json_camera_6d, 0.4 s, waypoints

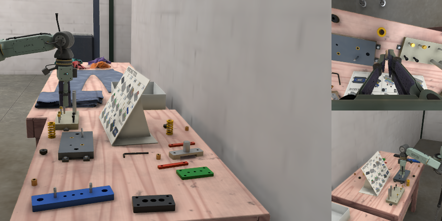R -406 -36 1495, -4 97 26, -37 -25 89, 7. Base. Camera 497, 4 -97 -25
{"arm": {"position": [-0.406, -0.036, 1.495], "rotation": [-0.927, 0.061, -0.369, -0.372, -0.254, 0.893], "gripper": 0.007}, "base": [0.000, 0.000, 0.000]}

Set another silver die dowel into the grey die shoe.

{"arm": {"position": [-0.353, 0.015, 1.364], "rotation": [-0.928, 0.058, -0.368, -0.371, -0.244, 0.896], "gripper": 0.005}, "base": [0.000, 0.000, 0.000]}
